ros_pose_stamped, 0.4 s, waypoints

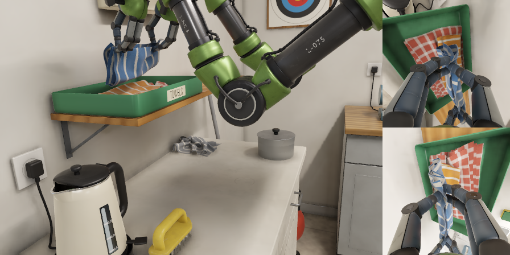R 701 59 478, 45 -1 -89, -89 -6 -45, 0, tips 0 -11 143, 12 0 145, -12 0 146. L 703 235 480, 45 -1 -89, 85 -30 43, 0, tips 0 12 143, 12 -1 145, -12 2 145. Base. Camera 164 905 482, 44 -86 -26, -89 -44 -5
right_pose: {position: {x: 0.7014, y: 0.0593, z: 0.4776}, orientation: {x: -0.708, y: 0.668, z: -0.171, w: 0.154}}
right_gripper: {position: 0.0000}
right_thumb: {thumb_x: 0.0000, thumb_y: -0.0115, thumb_z: 0.1430}
right_index: {index_x: 0.0115, index_y: -0.0001, index_z: 0.1447}
right_middle: {middle_x: -0.0115, middle_y: 0.0004, middle_z: 0.1456}
left_pose: {position: {x: 0.7031, y: 0.2348, z: 0.4803}, orientation: {x: 0.786, y: 0.574, z: 0.185, w: 0.139}}
left_gripper: {position: 0.0000}
left_thumb: {thumb_x: 0.0000, thumb_y: 0.0119, thumb_z: 0.1429}
left_index: {index_x: 0.0115, index_y: -0.0010, index_z: 0.1449}
left_middle: {middle_x: -0.0115, middle_y: 0.0016, middle_z: 0.1448}
base: {forward: 0.0000, left: 0.0000, turn_left: 0.000}

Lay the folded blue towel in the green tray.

right_pose: {position: {x: 0.7281, y: 0.0587, z: 0.4659}, orientation: {x: -0.708, y: 0.668, z: -0.168, w: 0.153}}
right_thumb: {thumb_x: 0.0000, thumb_y: 0.0113, thumb_z: 0.1297}
right_index: {index_x: 0.0115, index_y: -0.0183, index_z: 0.1340}
right_middle: {middle_x: -0.0115, middle_y: -0.0205, middle_z: 0.1329}
left_pose: {position: {x: 0.7288, y: 0.2347, z: 0.4693}, orientation: {x: 0.787, y: 0.575, z: 0.181, w: 0.135}}
left_thumb: {thumb_x: 0.0000, thumb_y: -0.0111, thumb_z: 0.1302}
left_index: {index_x: 0.0115, index_y: 0.0176, index_z: 0.1340}
left_middle: {middle_x: -0.0115, middle_y: 0.0196, middle_z: 0.1332}
base: {forward: 0.0001, left: 0.0000, turn_left: 0.000}
